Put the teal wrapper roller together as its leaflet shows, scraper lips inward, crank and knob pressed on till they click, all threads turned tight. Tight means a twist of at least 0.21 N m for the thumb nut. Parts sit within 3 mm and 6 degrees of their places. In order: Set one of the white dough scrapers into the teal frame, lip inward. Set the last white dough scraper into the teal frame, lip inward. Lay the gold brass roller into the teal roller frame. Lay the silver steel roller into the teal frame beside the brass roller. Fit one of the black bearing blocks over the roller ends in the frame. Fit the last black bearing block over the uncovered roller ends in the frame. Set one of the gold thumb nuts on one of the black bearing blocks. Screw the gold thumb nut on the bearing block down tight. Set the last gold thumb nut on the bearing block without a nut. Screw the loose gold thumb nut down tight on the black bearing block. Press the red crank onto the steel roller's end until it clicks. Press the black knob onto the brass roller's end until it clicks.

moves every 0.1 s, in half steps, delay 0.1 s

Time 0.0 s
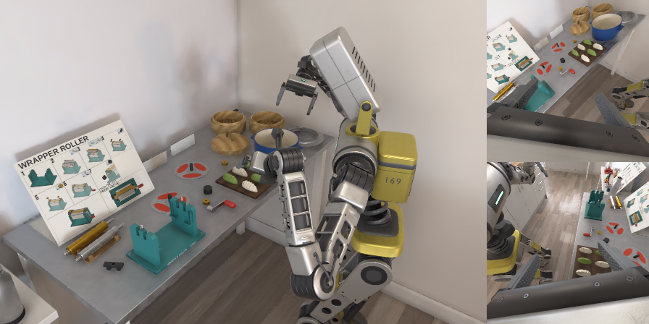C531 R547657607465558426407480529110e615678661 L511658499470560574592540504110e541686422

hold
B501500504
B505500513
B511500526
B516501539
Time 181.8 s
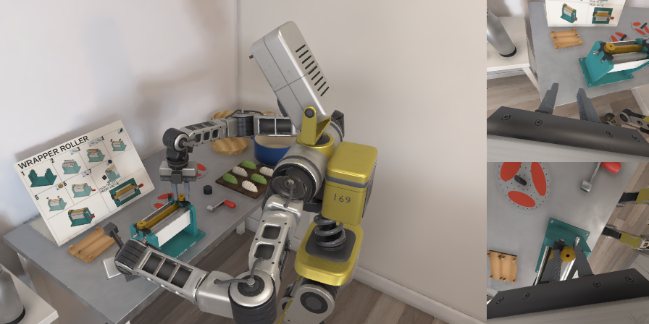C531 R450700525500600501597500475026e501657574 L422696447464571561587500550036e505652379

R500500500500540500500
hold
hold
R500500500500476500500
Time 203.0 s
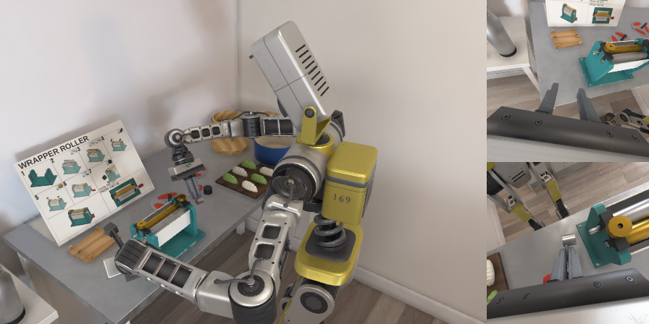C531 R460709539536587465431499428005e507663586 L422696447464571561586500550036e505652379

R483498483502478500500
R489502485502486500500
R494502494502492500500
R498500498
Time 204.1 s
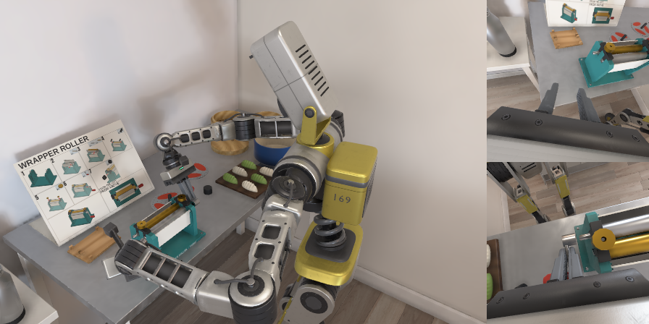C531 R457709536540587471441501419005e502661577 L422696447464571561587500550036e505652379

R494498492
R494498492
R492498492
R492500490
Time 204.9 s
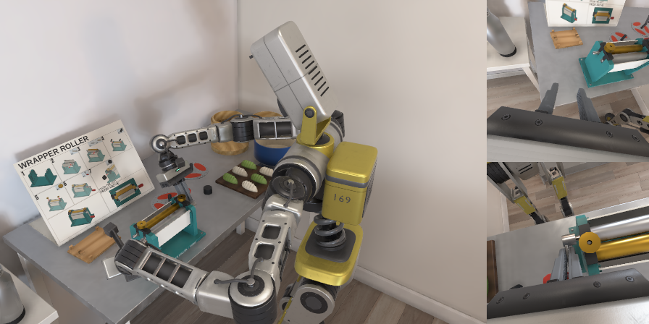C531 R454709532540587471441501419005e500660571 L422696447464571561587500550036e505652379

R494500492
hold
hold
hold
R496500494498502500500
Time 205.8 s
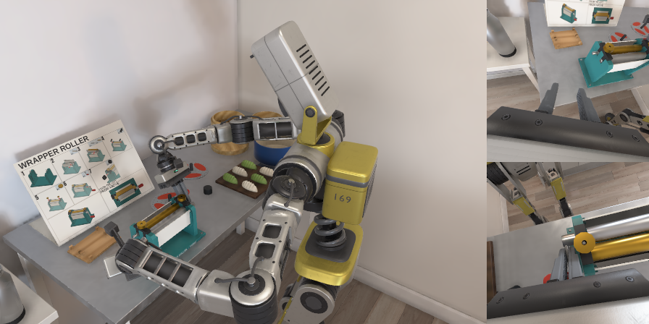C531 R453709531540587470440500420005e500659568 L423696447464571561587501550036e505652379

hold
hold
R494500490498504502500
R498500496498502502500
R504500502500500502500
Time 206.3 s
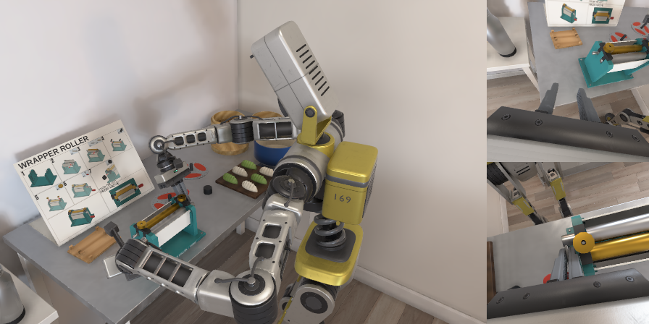C531 R453709531540587470440500420005e500660569 L422696447464571561586500550036e505652379

R508500506500498500500
R506500508
hold
hold
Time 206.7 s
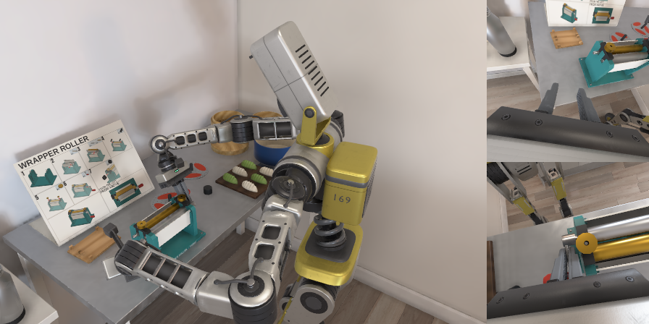C531 R454709532540587470441500419005e500660571 L422696446464571561586500550036e505652379

R500500502
R498500500502500500510
R498500500502500500508
hold
hold
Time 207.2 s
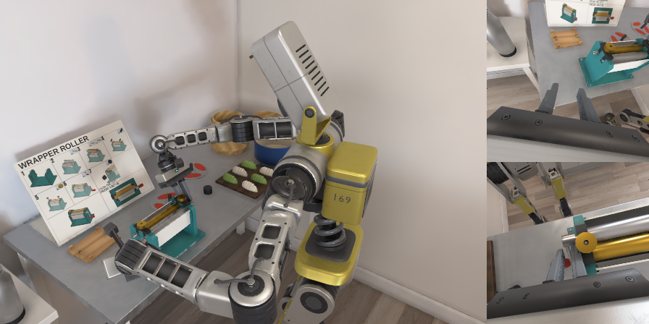C531 R453709532540587471441500419013e500660570 L422696447464571561587500550036e505652379

hold
hold
hold
hold
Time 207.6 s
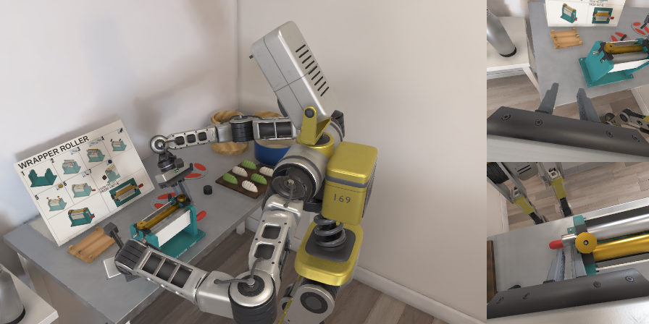C531 R453709532540587471441500419013e500660570 L422696447464571561587500550036e505652379

hold
hold
hold
hold
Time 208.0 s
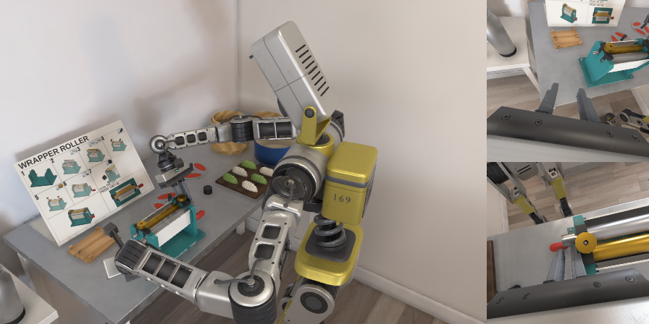C531 R453709532540587471441500419013e500660570 L422696447464571561587500550036e505652379

hold
hold
hold
hold
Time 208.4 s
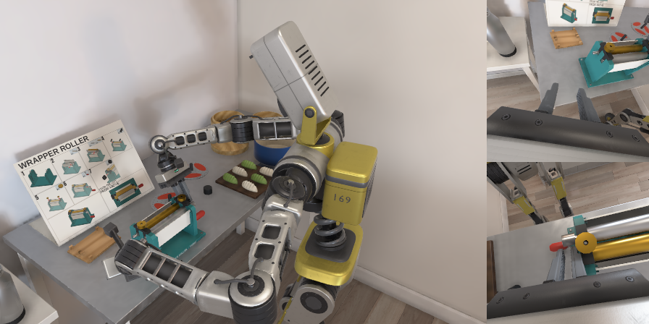C531 R453709532540587471441500419013e500660570 L422696447464571561587500550036e505652379

hold
hold
hold
hold
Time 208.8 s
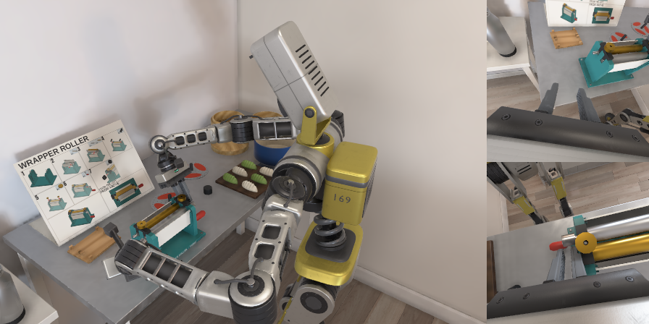C531 R453709532540587471441500419013e500660570 L422696447464571561587500550036e505652379

hold
hold
hold
hold
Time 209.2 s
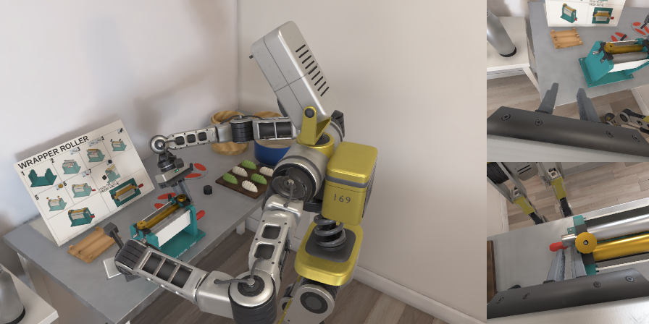C531 R453709532540587471441500419013e500660570 L422696447464571561587500550036e505652379

hold
hold
R494478510
R485458517
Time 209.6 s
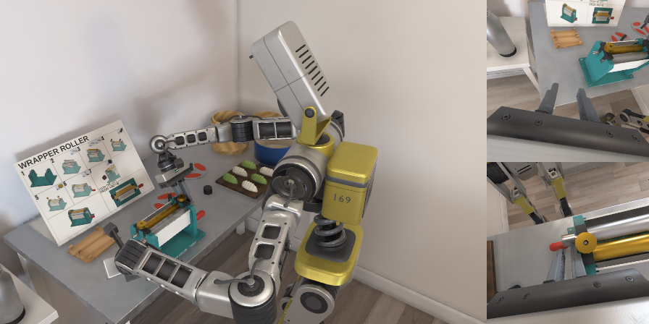C531 R453707533540587471441500419013e500659570 L422696447464571561587500550036e505652379

R479450521498502500500
R481450521498508500500
R485454521498520500500
R489458524496530502500
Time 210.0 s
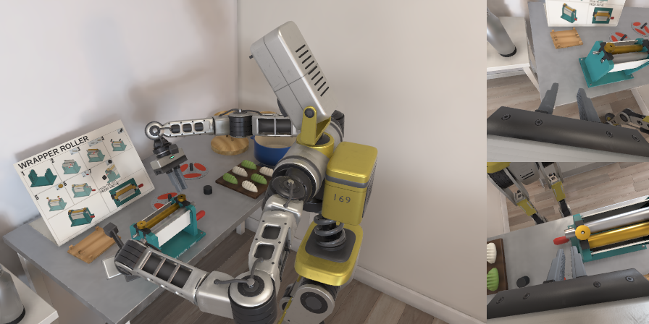C531 R449696537538586467435499424013e499652570 L422696447464571561587500550036e505652379

R495466524494534502500
R499472524496536500500 L502498504500500500518
R503476522496538500500 L509490524
R503476522494538502500 L516482551
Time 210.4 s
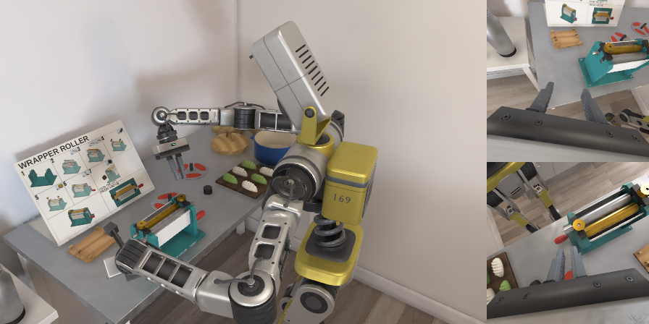C531 R449690542526585455417496445013e504653583 L423695449464571561587500550054e505652379

R505478524494536502500 L525474573500502500500
R507480524494536502500 L528468587
R507482524494536502500 L530464592500502500500
R507482524494536500500 L532466592
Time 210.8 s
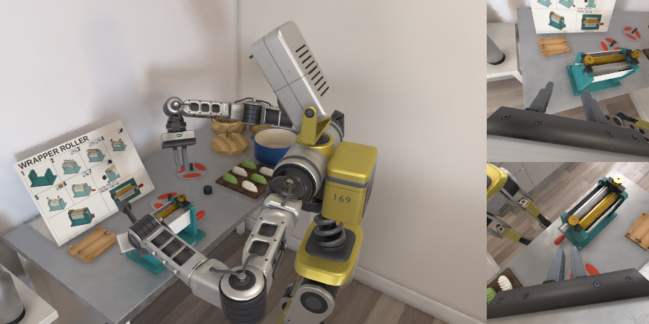C531 R450685548510583446405493470013e512655597 L429689467465571561587501549054e498650381

R507482526494536500500 L532470592500502500500
R509482526494536502500 L532472592
R509484526494536502500 L534474594502502500500
R509484528494536500500 L534478596e432474545
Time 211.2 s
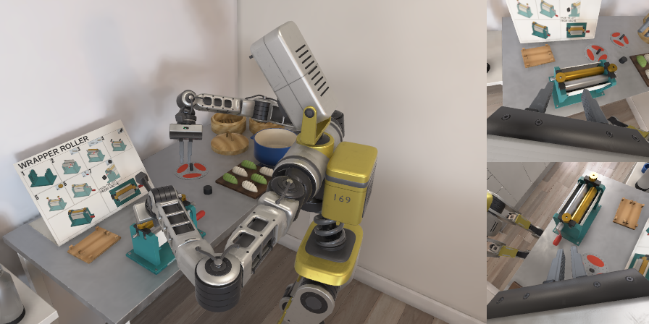C531 R452681553494581442400491498013e522656607 L436682487466571562588501548054e485646388

R511484529496538500500 L534484596500502498500e425466555
R511484531496538502500 L534488596
R511484531494536502500 L534496596500502500500
R511484531494536500500 L534502596
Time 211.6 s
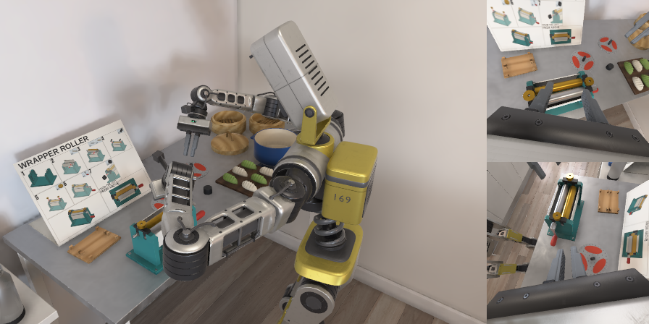C531 R454677560476579443404491527013e532657614 L444680508467571562589501546054e469639402

R511482531494536500500 L534508596502502500500e438478591
R512482533494536502500 L534514596
R514484535496536502500 L534520594500502500500
R512484535496536502500 L534526592500504500500
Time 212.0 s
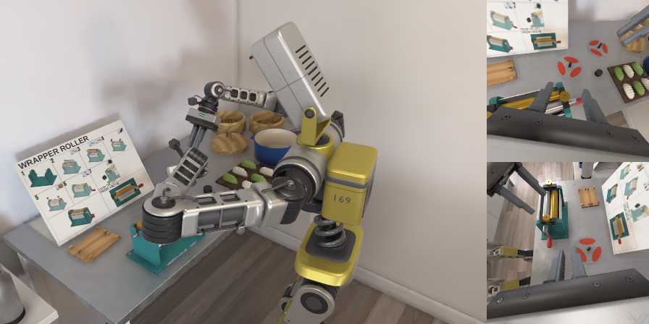C531 R457674567460576449416491553013e542656620 L452683530468571563589501545054e456636425

R512482535494536502500 L532532590e467508603
R514482535494536500500 L530538590500502500500
R514482537494536500500 L530544588500502500500
R512482537494536502500 L528550583502502498500
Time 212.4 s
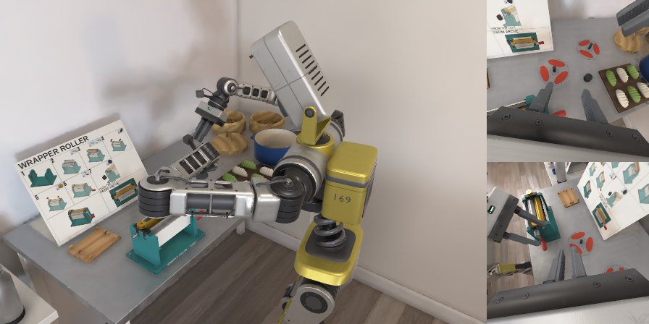C531 R460670575447574458434494574013e552654624 L459691549469571563590501543054e451640448

R512480537496536502500 L526554581502502500500e500536590
R514480537496536502500 L524558579500504500500e506534586
R514482537494536500500 L522562575e512542579
R514482537494536500500 L519568571500502500500e517550571
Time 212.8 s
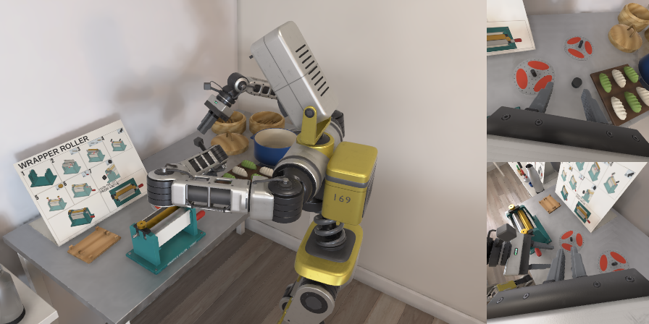C531 R463666583436572472457496590013e560652625 L465704567471571564591500541054e452649468

R512482535496534502500 L513568563e521550563
R511482531496530502500 L510562551500502500500e522546551
R507488522496524500500 L504550534e516532533
R503492514498516500500 L497536520
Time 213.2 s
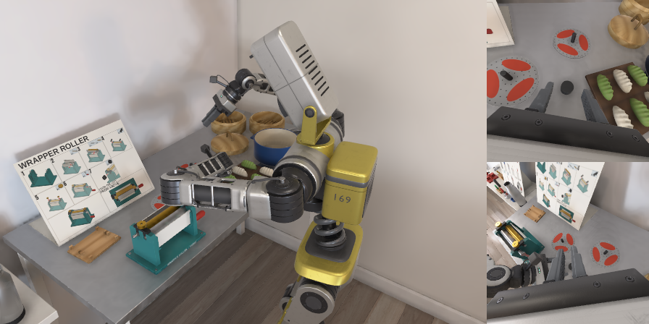C531 R466662590430570485478499598013e565650626 L468717579472571564591500540054e457658479

R502496506500508500500 L496518510
R502498502
L500500498
R500500500
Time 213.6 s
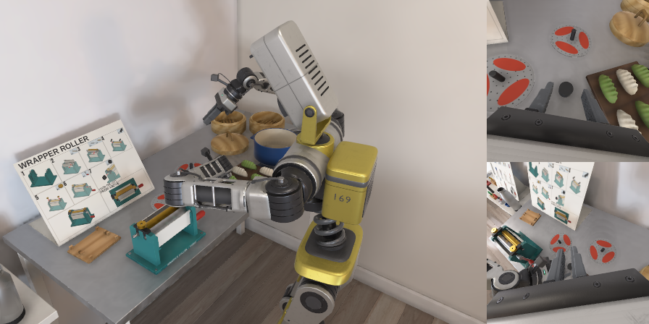C531 R466661590430570488482499598013e565649626 L467720580472571564592500540054e458660480

hold
hold
L496520506
L493540514
L493544518500502500500
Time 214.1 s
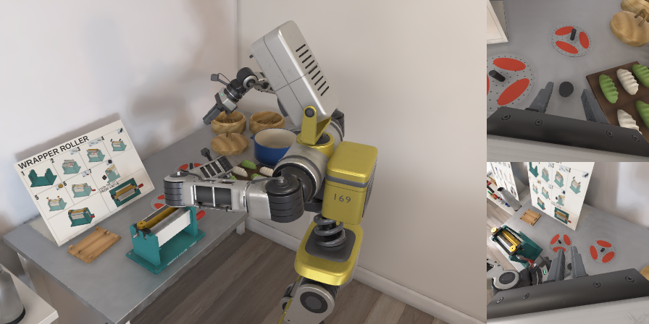C531 R466661590430570488482499598013e565649626 L467723581472571564591500541054e459663481

L495536516
R500500500 L495530512
L496524510
L498512506
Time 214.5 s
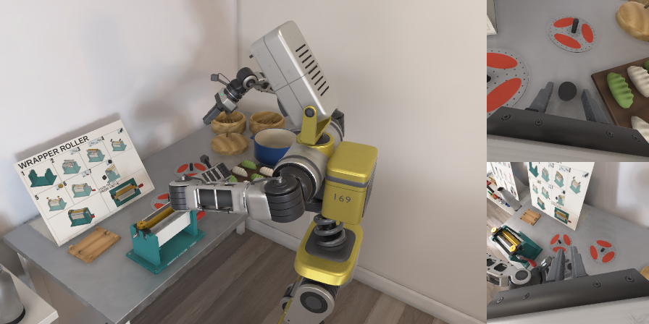C531 R466661591430570488482499598013e565649626 L465731584472571565592500540054e461667484

hold
hold
L498500500502500500460
L498500500500500500460
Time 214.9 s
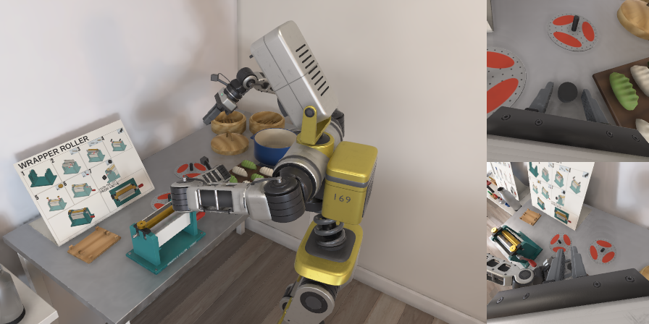C531 R466661591430570488482499598013e565649626 L465731584472571565592500540053e461668484

L500500500500500500460
hold
hold
hold
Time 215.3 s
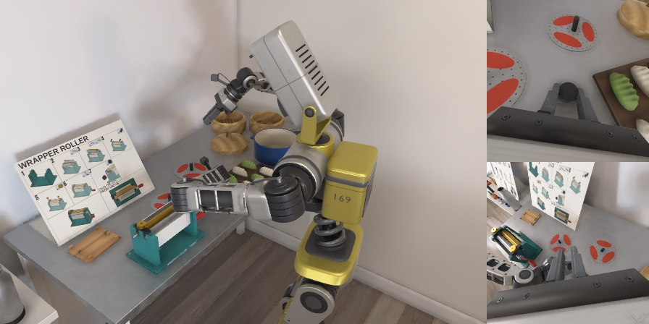C531 R466661591430570488482499598013e565649626 L465731585472571565592500540032e461668484

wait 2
L498480498500498498500e494480502
L492460496500494494500
L475452485501488484500
L457454474501482476500
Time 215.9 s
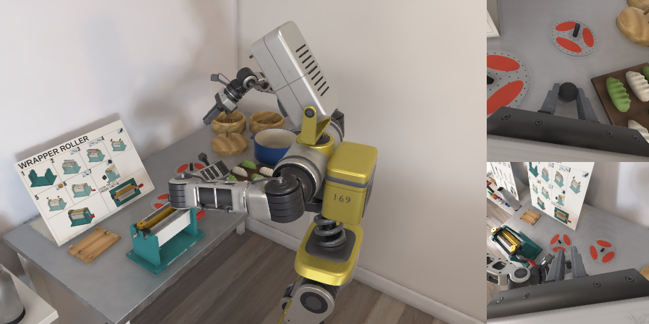C531 R466661591430570488482499598013e565650626 L463725583473572564590494544032e459663482

L444456463503478472500
L440458459503478472500
L436460457503478472500
L436464453505478472500e482476447
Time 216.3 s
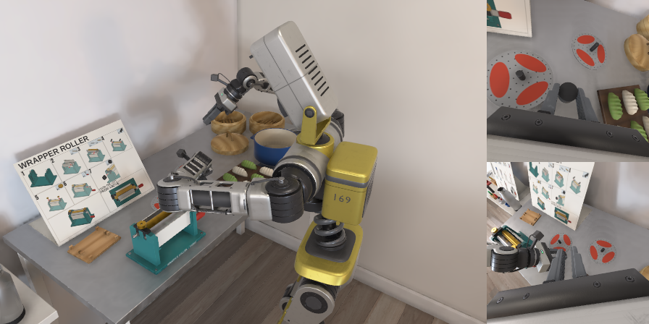C531 R466661591430570487482499598013e565650626 L450715574479576561578475558032e454658471

L434466449505476472500
L436466447505478472500
L437468445507478472500
L439470443507478472500
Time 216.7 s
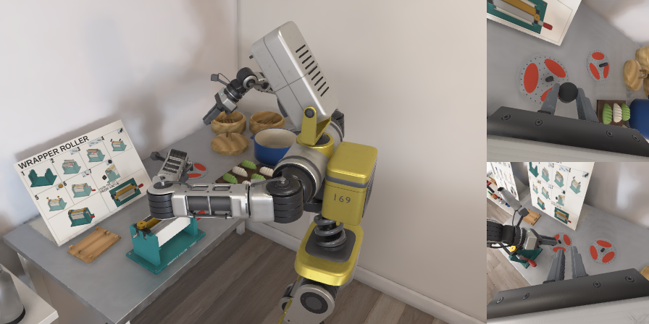C531 R466661591430570487482499598013e565650626 L435708563484577562559457568032e451654458

L441472441507478472500
L441472439507478472500
L443474433507478472500
L445476431509480472500
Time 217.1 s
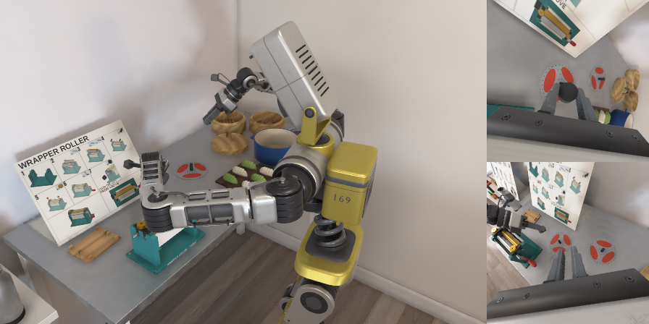C531 R466661591430570487482499598013e565650626 L422701549490576564536443574032e451655446

L447480427509480472500
L451482426509478472500
L456482424509478472500
L460486420509480472500
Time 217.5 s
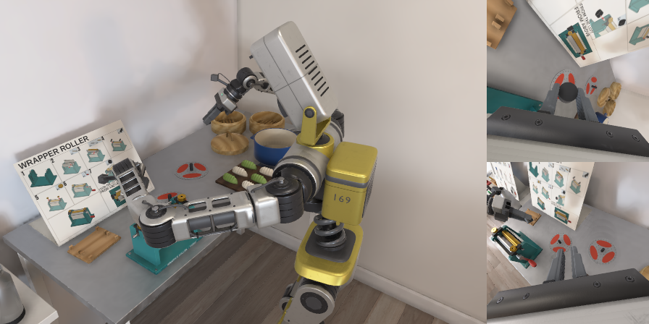C531 R466661591430570487482499598013e565650626 L411697533496573568511433573032e453656435

L464492414509480470500
L468494410511480471500
L474500407511480473500
L482504405509482472500
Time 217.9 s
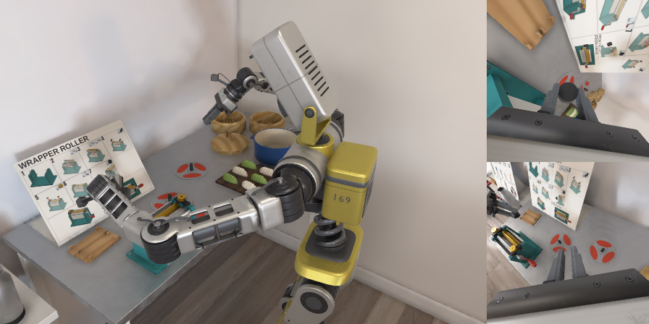C531 R466661591430570487482499598013e565650626 L403696513500568574484427567032e456658424

L493512404509482470500
L503520402511482471500
L517528405511482473500
L528536413509482472500e541502440
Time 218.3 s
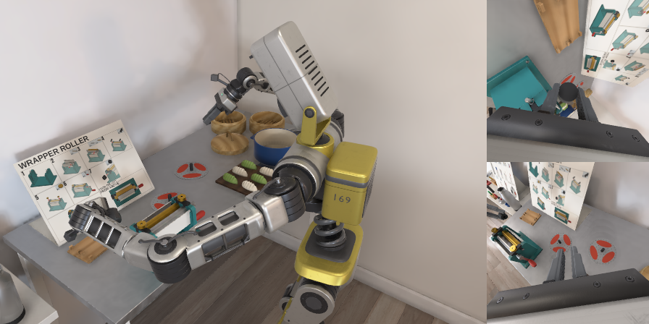C531 R466661591430570487482499598013e565650626 L404700492504561579459429557032e463661411

L539542438509484472500
L544544462509486476500
L537534488507488482500
L526520505505492488500
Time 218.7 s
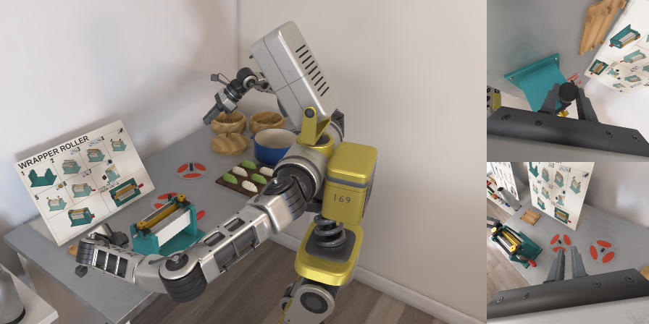C531 R466661590430570487482499598013e565650626 L412708482505555583441434547032e471661402

L514510509502498494500
hold
hold
hold
hold
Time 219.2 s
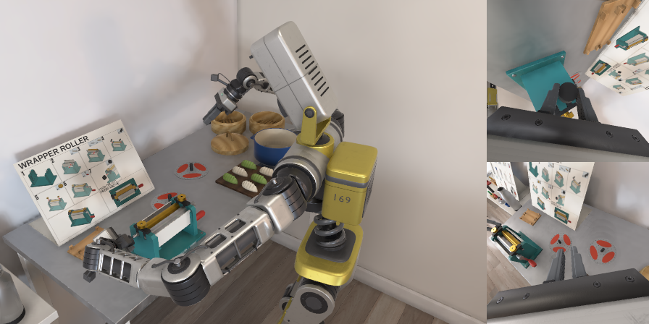C531 R466661591430570488482499598013e565650626 L414710483505554584439435546032e471662401

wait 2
L502498502
L504496506
L504498508
L506498508
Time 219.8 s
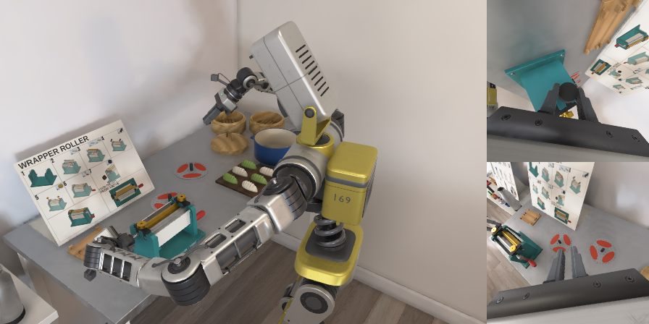C531 R466661591430570488482499598013e565650626 L414709484505554584439435546032e471662401

L506500508
L506500508
L508500508
L508500508
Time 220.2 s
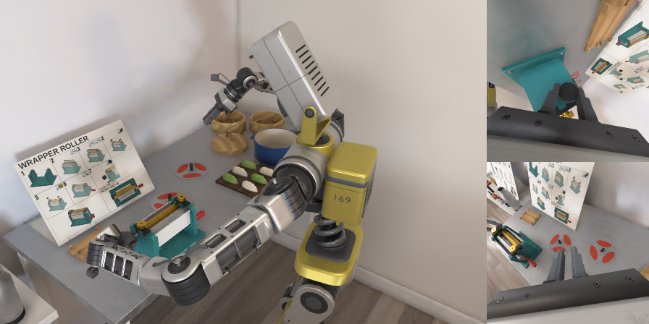C531 R466661591430570488482499598013e565650626 L416709486505554584439435546032e471662401

L506500508
L506500508
L506500508
L506500508
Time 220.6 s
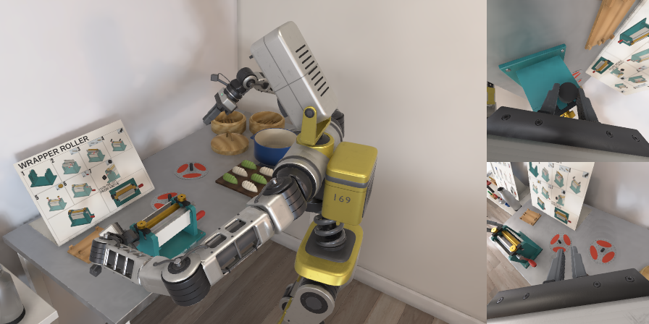C531 R466661591430570488482499598013e565650626 L417709488505554584439435546032e471662401

L504500506
L502500504
hold
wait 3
L502500502
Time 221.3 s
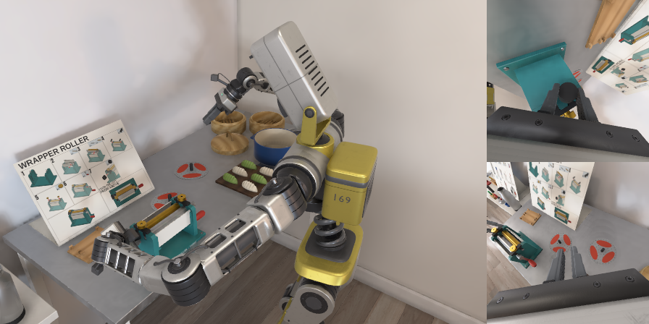C531 R466661590430570488482499598013e565650626 L418709489505554584439435546032e471662401

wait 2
L506500506
L510500510
L511498515
L515498519502504498500
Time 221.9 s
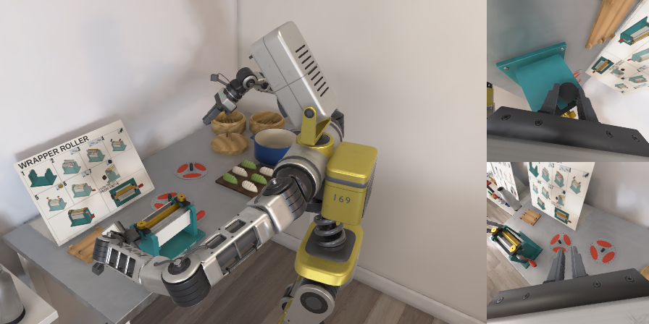C531 R466661590430570488482499598013e565650626 L418709489504555584439435545032e471661401

hold
hold
L519498525
L523498531
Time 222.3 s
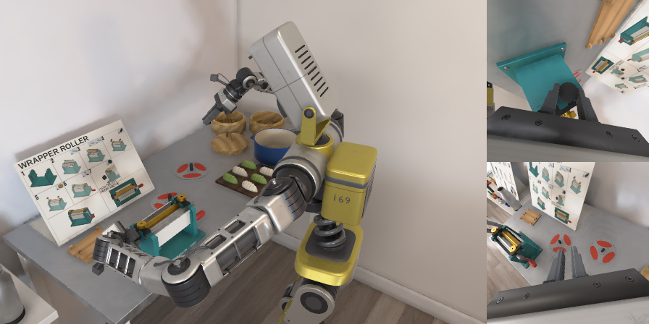C531 R466661590430570488482499598013e565650626 L418709489504555584439435545032e472661401

L526498535
L528498539
hold
hold
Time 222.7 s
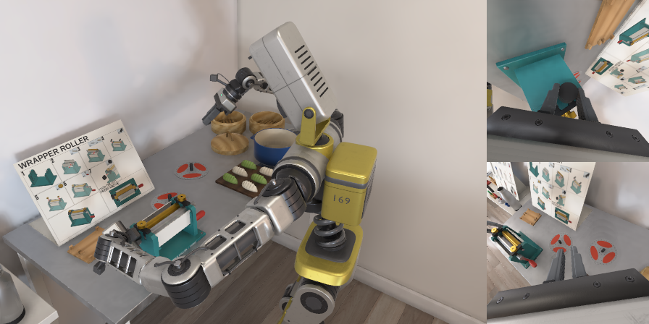C531 R465661590430571488482499598013e565650626 L418709489502555583439435545032e472661400

hold
L523498531
L517498523
L511498515
L506498508502504498500
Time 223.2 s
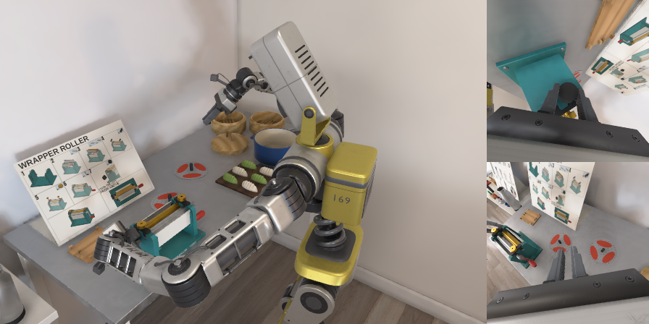C531 R466661590430570488482499598013e565650626 L418709489504555584439435545032e471661401

L500498500
L496498496
L494500494500502500500
R498500498 L496498492
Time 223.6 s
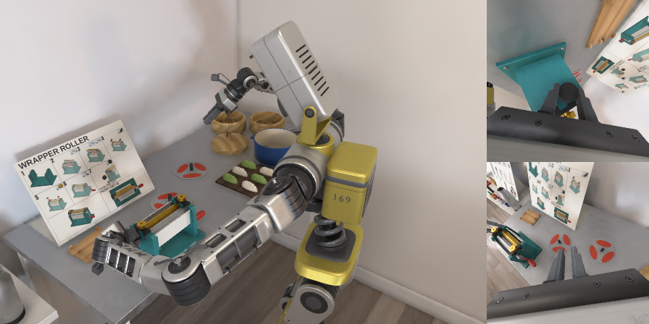C531 R466661591430570488482499598013e565650626 L417709489505554584439436546032e471662401

hold
hold
R502500500 L500500500
L502500504500500500518
hold
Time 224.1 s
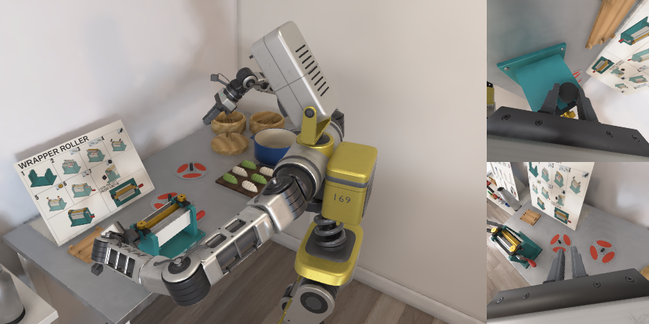C531 R466661590430570488482499598013e565650626 L417709488505554584439435545032e471662401

L502500502
hold
hold
hold
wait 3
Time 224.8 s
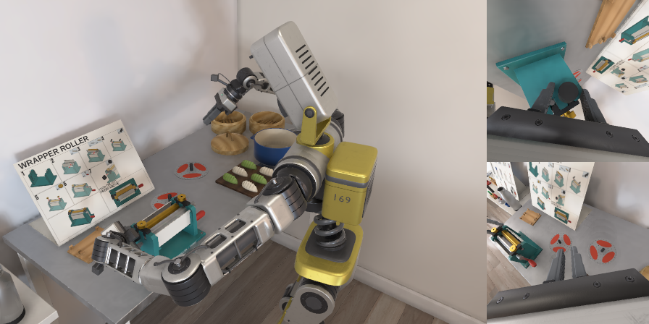C531 R466662591430570488482499598013e565650626 L418709489505554584439436546050e471662401

hold
L499486480
L498474460498500502500
L498472454496500504500
L498476456492500506506
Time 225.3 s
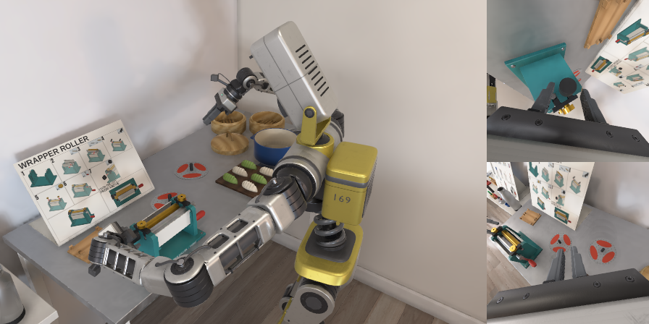C531 R466661590430570488482499598013e565650626 L417705482504556583440435547050e474659398

L498482460483500511500
L500490464475502519500
L502494466473502521500
L501496470473500521500
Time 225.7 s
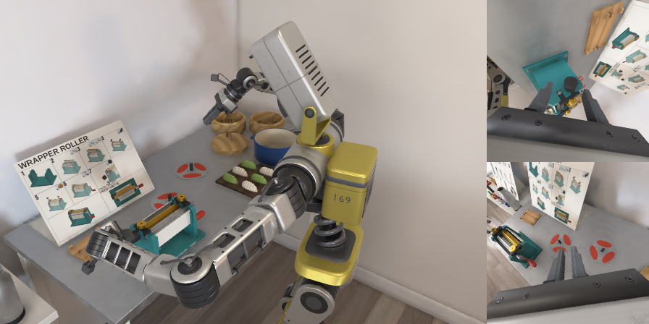C531 R466662591430570488482499598013e565650626 L417702474497568573448437557056e478654393

L501500472471500521500
L501500470471502521500
L501498472471502521500
L503498472471500523500
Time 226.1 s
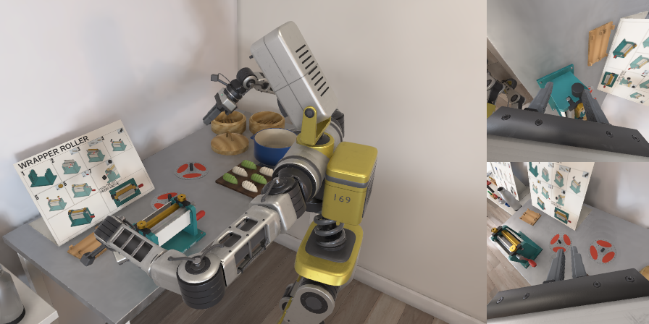C531 R466662591430570488482499598013e565650626 L417702467485581557458443571056e481652391

L503498472473500523500
L501498470473502521500
L501498472471502521500
L501498472471500521500
